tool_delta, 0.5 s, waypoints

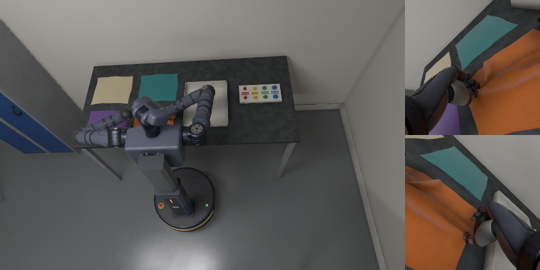R -398 1686 1044, 0 100 0, 2 0 100, 23, tips 15 20 124, 15 73 125, 6 43 75, -10 40 66, -22 39 60. L -620 1679 1049, 0 100 0, -2 0 -100, 0, tips 18 -43 123, 24 -56 125, 9 -52 124, -10 -43 56, -22 -42 51. Base. Camera 1734, -8 88 46, 100 9 0

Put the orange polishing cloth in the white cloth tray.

R501500531500500500499t500500500i500500500m500500500r499500500l500499499 L500500500t500480490i497512495m497510494r500500500l501500500 B500500500
